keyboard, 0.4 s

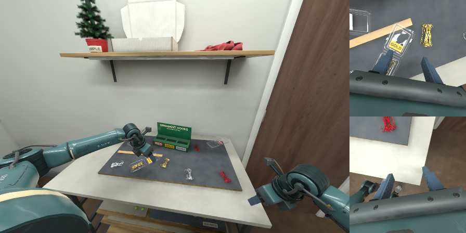R 325 468 276, -7 94 33, 97 -1 25, 66. L -140 463 491, 23 93 27, 77 0 -64, 66. Base. Camera 547, 0 41 91, 100 0 0

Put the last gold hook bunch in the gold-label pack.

L> d70 f16 w7 q13
